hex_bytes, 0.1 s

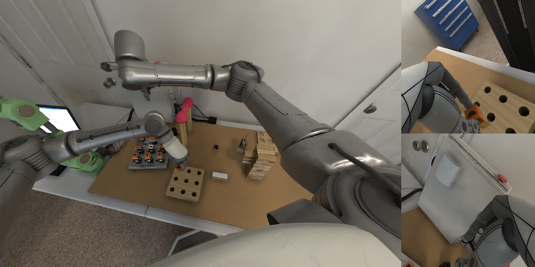R -232 328 525, -3 100 0, -14 -1 99, 17, tips 15 27 134, 17 74 135, 7 47 80, -11 44 71. L -95 549 293, -1 100 0, -81 -1 59, 9, tips 16 -33 134, 18 -68 135, 7 -49 68, -11 -46 60. Base. Head -18 48. Camera 701, 0 75 67, 100 0 0

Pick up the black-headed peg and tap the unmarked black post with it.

75A70085180883F735D598008008008008008008008008008008008007F78957EB7F87F768DFFF800800800800800800800800800800800800800800800800800
